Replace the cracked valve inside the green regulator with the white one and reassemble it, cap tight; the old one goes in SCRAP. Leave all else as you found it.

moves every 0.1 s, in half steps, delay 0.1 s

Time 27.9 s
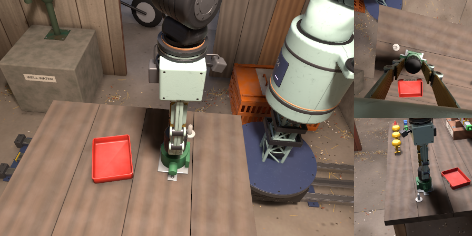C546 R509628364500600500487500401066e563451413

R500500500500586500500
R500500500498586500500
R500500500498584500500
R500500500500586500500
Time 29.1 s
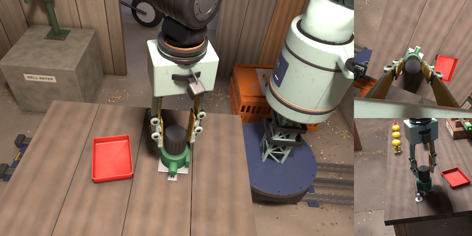C546 R509628364500600500403500477057e563451413

hold
R500500500500498500500
R500498500500474500500
R500498500500442500500
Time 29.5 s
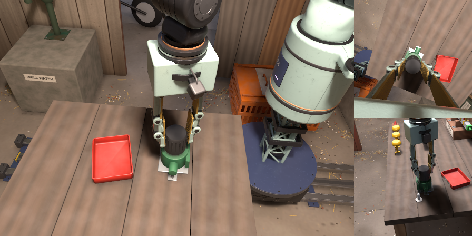C546 R509628364500600500404500471056e563451413

R500498500500420500500
R500496500500414500500
R500496500500414500500
R500494500500414500500
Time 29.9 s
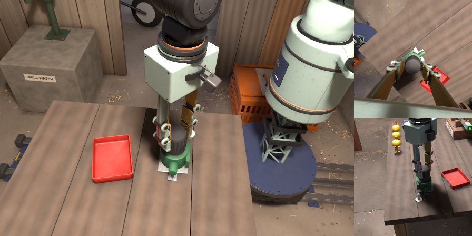C546 R509628364500600500437500422056e563451413

R500494500500414500500
R500494500500414500500
R500494500500414500500
R500494500500412500500
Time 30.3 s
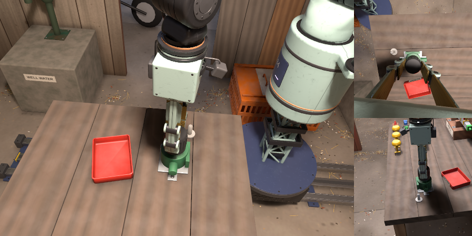C546 R509628364500600500493500400056e563451413

R500494500500412500500
R500494500500414500500
R500494500500414500500
R500494500500414500500
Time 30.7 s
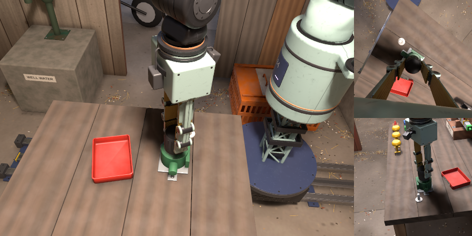C546 R509628364500600500553500415056e563451413

R500494500500414500500
R500494500500414500500
R500494500500414500500
R500494500500414500500
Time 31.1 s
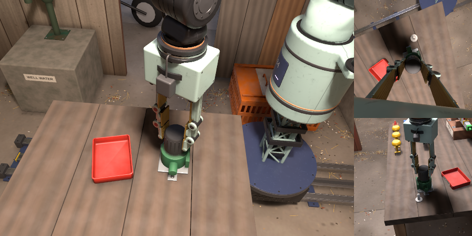C546 R509628364500600500592500462056e563451413

R500494500500414500500
R500494500500412500500
R500494500500414500500
R500494500500414500500
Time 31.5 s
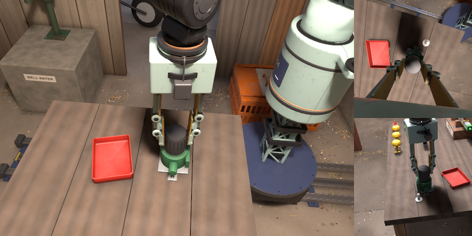C546 R509628364500600500597500523056e563451413

R500494500500414500500
R500494500500412500500
R500494500500414500500
R500494500500414500500
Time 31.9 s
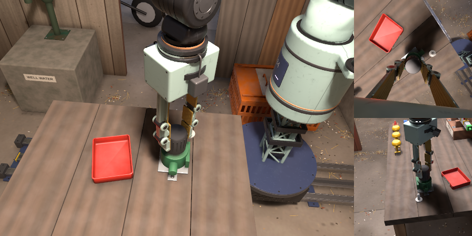C546 R510628364500600500566500575056e563450413

R500494500500414500500
R500494500500414500500
R500494500500414500500
R498494500500414500500
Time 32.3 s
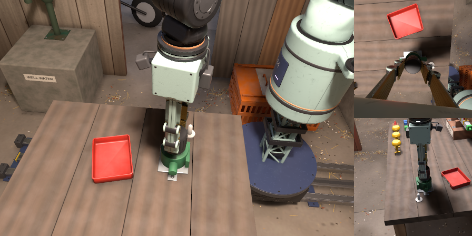C546 R510628364500600500510500599056e563450413

R498494500500412500500
R500496500500432500500
R502500502500466500500
hold
